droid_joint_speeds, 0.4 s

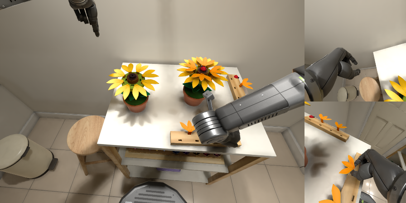R joints 106 27 -135 131 66 -93 -161, 357 -225 841, 30 2 -95, 5 -100 0, 3, tips 15 33 124, 16 59 125, 6 43 73, -10 40 65, -21 39 58. L joints 120 39 -108 80 78 -74 63, 622 263 1094, 0 0 -100, -94 -35 0, 8, tips 15 -31 125, 16 -63 125, 7 -44 74, -10 -41 66, -21 -39 59. Torso joints 276. Base. Head 5 49. Camera 96 7 1358, 61 5 -79, 8 -100 0

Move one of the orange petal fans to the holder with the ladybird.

[-0.03, -0.04, -0.03, 0.07, -0.11, -0.07, 0.18, 0.99, 0.000, 0.000, 0.000, 0.000, 0.000, 0.000, 0.000, 0.000, 0.000, 0.000, 0.002, -0.002, 0.000, 0.000, 0.000, 0.00, 0.00, 0.00, 0.00, 0.00, 0.00, 0.00, 0.92, 0.000, 0.000, 0.000, 0.000, 0.000, 0.000, 0.000, 0.000, 0.000, 0.000, 0.000, 0.000, 0.000, 0.000, 0.000, 0.000, 0.000, 0.000, 0.000, 0.00, 0.00]
